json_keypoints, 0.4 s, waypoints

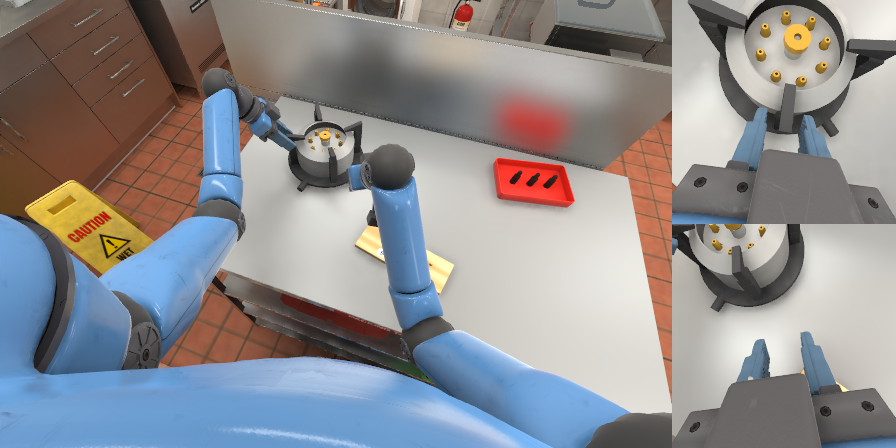R 551 45 1054, 52 22 -83, 39 -92 0, 37. L 687 275 1013, 25 -51 -82, -90 -44 1, 38. Base. Camera 97 14 1606, 50 11 -86, 21 -98 0
{"right": {"points": [488.4, 18.4, 1153.5, 539.5, 71.1, 1054.3, 561.7, 18.1, 1054.2]}, "left": {"points": [657.2, 336.9, 1111.6, 661.0, 262.7, 1013.0, 712.8, 288.3, 1012.7]}, "base": [0.0, 0.0, 0.000]}

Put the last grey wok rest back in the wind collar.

{"right": {"points": [488.3, 18.3, 1153.6, 539.4, 71.0, 1054.4, 561.6, 18.0, 1054.3]}, "left": {"points": [639.9, 347.5, 1148.5, 656.5, 275.2, 1049.8, 703.2, 309.1, 1049.8]}, "base": [0.0, 0.2, 0.000]}
